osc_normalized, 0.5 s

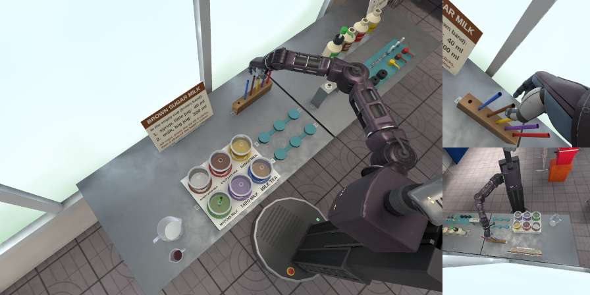R 647 -349 245, 0 1 -100, 97 -24 -1, 15, tips 12 20 105, 13 58 106, 5 36 62, -9 34 55, -18 33 50. Base. Camera 362 353 1186, 20 -32 -93, -82 -57 2

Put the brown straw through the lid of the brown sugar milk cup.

[0.014, -0.040, -0.006, 0.001, 0.002, -0.030, 0.64, 0.000, 0.000, 0.000, 0.000, 0.000, 0.000, 0.000, 0.000, 0.000, 0.000, 0.000, 0.000, 0.000, 0.000, 0.000, 0.000, 0.000, 0.000]
